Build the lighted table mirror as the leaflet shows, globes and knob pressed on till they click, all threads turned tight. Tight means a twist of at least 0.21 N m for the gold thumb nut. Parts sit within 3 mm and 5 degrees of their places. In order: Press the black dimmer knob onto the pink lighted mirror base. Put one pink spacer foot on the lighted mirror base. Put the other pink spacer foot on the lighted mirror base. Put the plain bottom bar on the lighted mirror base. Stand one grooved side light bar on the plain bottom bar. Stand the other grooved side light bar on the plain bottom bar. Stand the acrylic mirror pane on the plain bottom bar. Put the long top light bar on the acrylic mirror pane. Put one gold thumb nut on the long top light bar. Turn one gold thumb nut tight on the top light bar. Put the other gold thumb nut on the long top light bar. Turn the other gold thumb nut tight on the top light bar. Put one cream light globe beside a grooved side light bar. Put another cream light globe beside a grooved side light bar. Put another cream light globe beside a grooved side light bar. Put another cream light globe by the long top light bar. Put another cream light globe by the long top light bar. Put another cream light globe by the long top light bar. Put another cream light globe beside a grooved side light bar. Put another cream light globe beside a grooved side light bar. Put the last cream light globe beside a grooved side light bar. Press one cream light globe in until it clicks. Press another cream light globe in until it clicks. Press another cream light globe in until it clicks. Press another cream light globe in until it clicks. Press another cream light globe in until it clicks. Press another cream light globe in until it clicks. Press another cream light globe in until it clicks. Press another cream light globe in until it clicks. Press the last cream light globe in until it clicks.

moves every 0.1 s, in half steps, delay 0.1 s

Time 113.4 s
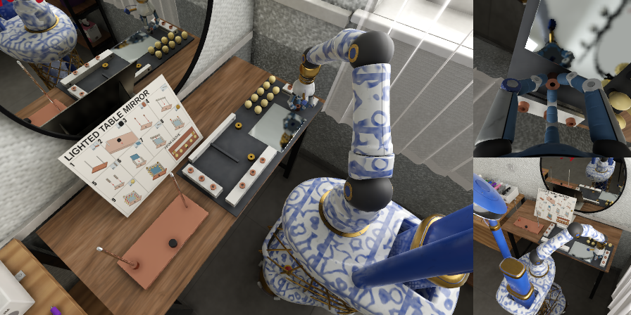C559 R567712443501600501422500562019t500483646i515509645m485509646e579599381

hold
hold
R500488500
R497474500
R490460499
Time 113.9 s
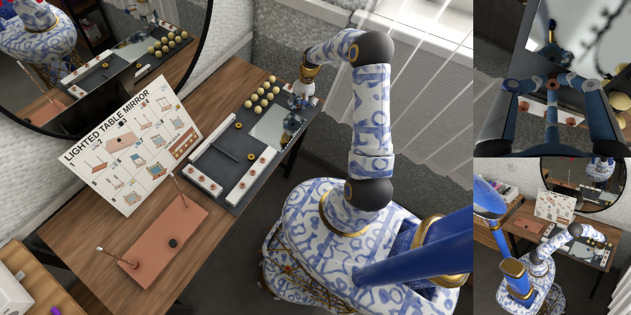C559 R567712443501600501422500562018t500484646i515508646m485509646e579599381

R477452499501502498500
R445444496501506498500
R413438490498508499500
R391436481498510499500
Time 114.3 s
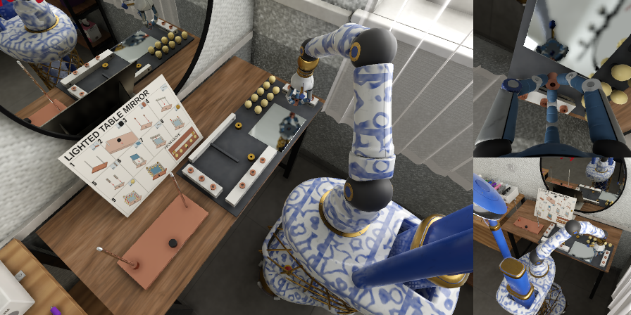C559 R562702443501600502423500564018t500484646i515508646m485509646e576595377

R381438475498510499500
R376440465500510500500
R378444460500510500500
R381444451500510500500
